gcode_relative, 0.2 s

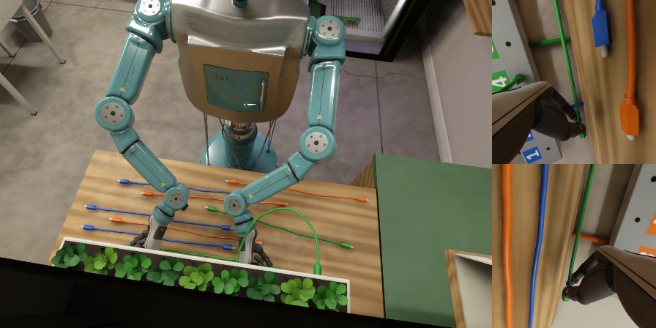R 643 -236 46, 23 -81 -55, 96 26 2, 0, tips 15 37 125, 17 55 127, 7 44 65. L 644 176 48, 26 79 -55, -95 30 -2, 0, tips 15 -37 125, 16 -55 126, 6 -45 65. Base. Camera 764 95 975, -44 -3 -90, -14 99 3

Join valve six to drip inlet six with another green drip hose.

T1 G91 G1 X-4.1 Y0.6 Z0.4
T1 M100 (thumb) 0.3 3.2 -1.0
T1 M100 (index) 0.5 -3.9 -1.0
T1 M100 (middle) 0.0 1.1 -1.5
T2 G91 G1 X-4.4 Y-0.2 Z0.3 A0.0 B0.5 C0.5 S0.0
T2 M100 (thumb) -0.2 -2.9 -0.8
T2 M100 (index) 0.8 3.1 -0.9
T2 M100 (middle) 0.0 0.0 -1.1
